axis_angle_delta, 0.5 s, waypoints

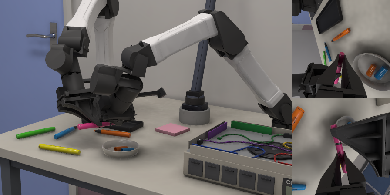R 372 -124 69, 28 47 -84, 44 71 55, 14. L 325 -87 70, -31 -65 -70, 41 57 -71, 13. Camera 1412 605 452, -85 -47 -24, -49 87 1

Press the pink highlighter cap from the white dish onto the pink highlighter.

right position: 0.0 0.0 -0.1; rotation: -0.09 0.58 -0.81 0.3; gripper: 0.4
left position: 0.4 -0.3 -0.1; rotation: 0.75 0.56 -0.34 0.3; gripper: 0.3
